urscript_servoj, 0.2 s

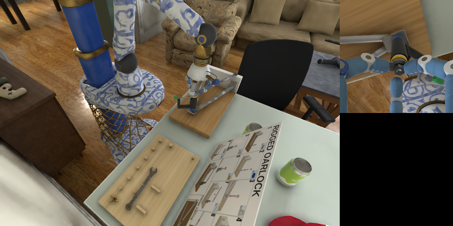R joints 9 6 10 112 -1 62 147, 433 5 915, 0 1 -100, -83 -56 0, 21, tips 0 -19 133, 16 10 133, -16 10 132. Torso joints 395. Base. Camera 605 -555 1407, -32 60 -74, 87 49 2
servoj([0.1518, 0.1039, 0.1720, 1.9562, -0.0117, 1.0864, 2.5674])
rq_move(216)
set_thumb([0.000, -0.019, 0.133])
set_index([0.016, 0.010, 0.133])
set_middle([-0.016, 0.010, 0.132])
set_torso([0.395])
set_base([0.000, 0.000, 0.0000])

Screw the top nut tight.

servoj([0.1635, 0.1048, 0.1741, 1.9558, -0.0128, 1.0868, 2.4409])
rq_move(217)
set_index([0.016, 0.009, 0.133])
set_base([0.000, 0.000, -0.0004])
